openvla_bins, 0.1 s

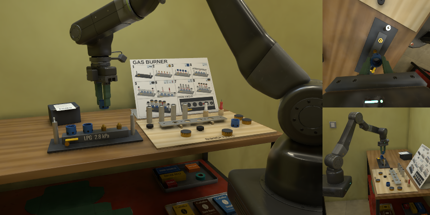R -198 -19 842, 2 97 24, 74 15 -66, 31. Base. Camera 325, -1 -97 -24

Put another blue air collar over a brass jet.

127 132 130 128 128 128 1 128 128 128
